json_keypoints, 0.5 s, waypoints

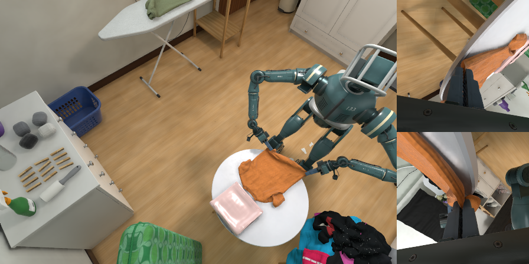R 415 -116 743, 0 90 -43, -57 -35 -74, 2. L 378 152 743, 67 -42 -61, 70 9 71, 3. Base. Camera 1215 -14 2134, -34 -33 -88, -73 68 2
{"right": {"points": [415.3, -224.2, 795.0, 421.6, -112.0, 751.7, 408.7, -119.9, 735.1]}, "left": {"points": [297.5, 202.7, 816.0, 386.2, 153.4, 750.9, 369.8, 151.4, 734.3]}, "base": [0.0, 0.0, 0.000]}

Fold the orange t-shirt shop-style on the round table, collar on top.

{"right": {"points": [415.5, -223.9, 794.0, 420.9, -112.0, 749.8, 409.5, -119.1, 735.0]}, "left": {"points": [298.0, 202.9, 815.8, 387.4, 153.5, 751.5, 369.9, 151.4, 733.8]}, "base": [-0.2, 0.0, 0.000]}
